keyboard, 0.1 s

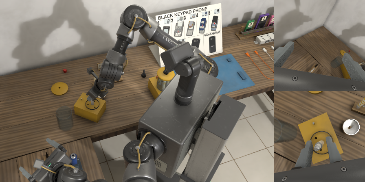R -135 1267 1004, -36 90 23, 54 0 84, 30. L -262 992 528, -67 40 63, 60 -21 77, 110. Base. Camera 1405, 5 77 64, 100 -7 0

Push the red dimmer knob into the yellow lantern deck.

R> r15 z3
